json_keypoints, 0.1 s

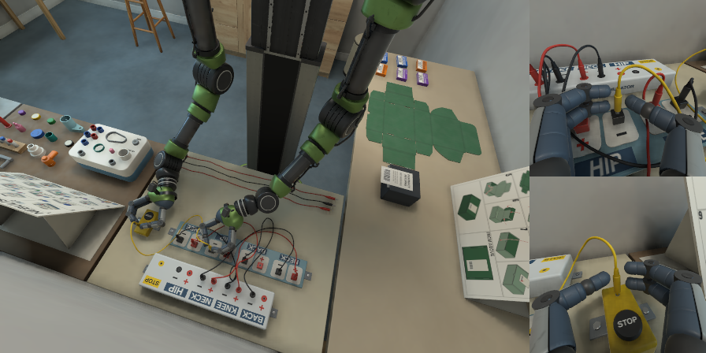R 508 -294 58, 96 -27 -7, -26 -96 4, 18, tips 0 -18 129, 12 16 130, -12 17 130. L 508 -52 51, 95 -26 -18, -27 -96 -9, 17, tips 0 18 129, 12 -17 131, -12 -16 131. Base. Camera 664 124 810, -52 -10 -85, -28 96 6
{"right": {"points": [392.9, -261.9, 66.4, 513.2, -275.6, 57.6, 503.3, -311.8, 59.0], "thumb": [0.0, -18.1, 128.9], "index": [11.5, 16.5, 130.3], "middle": [-11.5, 16.6, 130.4]}, "left": {"points": [394.1, -21.2, 73.0, 503.0, -69.7, 49.7, 513.2, -34.0, 53.0], "thumb": [0.0, 17.8, 129.2], "index": [11.5, -16.8, 130.8], "middle": [-11.5, -16.5, 130.8]}, "base": [0.0, 0.0, 0.000]}

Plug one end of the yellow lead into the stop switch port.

{"right": {"points": [392.8, -261.9, 66.3, 513.2, -275.5, 57.5, 503.3, -311.8, 59.0], "thumb": [0.0, -18.6, 128.2], "index": [11.5, 16.0, 130.2], "middle": [-11.5, 17.0, 130.2]}, "left": {"points": [394.4, -20.3, 73.3, 503.3, -68.7, 50.1, 513.4, -33.3, 53.3], "thumb": [0.0, 17.6, 129.1], "index": [11.5, -16.6, 130.9], "middle": [-11.5, -16.3, 130.8]}, "base": [-0.1, 0.1, 0.000]}
